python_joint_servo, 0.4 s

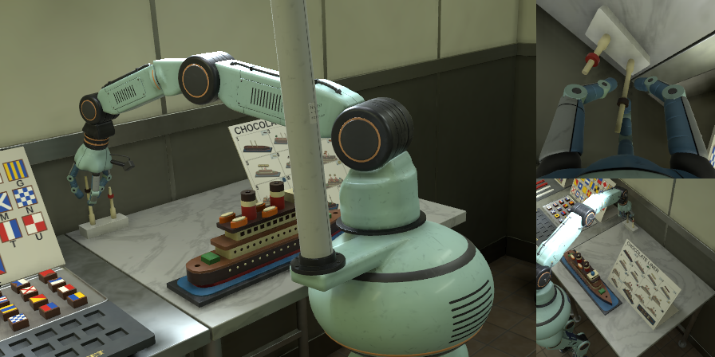R joints -18 65 39 -2 50 -87, 735 246 926, 32 11 -94, -28 96 2, 29, tips 0 -23 147, 20 11 147, -20 11 147. Torso joints 304. Base. Camera -773 849 1430, 75 -59 -30, -63 -77 -6
arm.servo_j([-0.317, 1.130, 0.687, -0.033, 0.880, -1.521])
arm.gripper.move(0.029)
arm.move_thumb(0.000, -0.023, 0.147)
arm.move_index(0.020, 0.011, 0.147)
arm.move_middle(-0.020, 0.011, 0.147)
torso.move(0.304)
base.move(0.000, 0.000, 0.000)

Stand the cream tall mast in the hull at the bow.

arm.gripper.move(0.016)
arm.move_thumb(0.000, -0.014, 0.147)
arm.move_index(0.013, 0.008, 0.147)
arm.move_middle(-0.013, 0.008, 0.147)
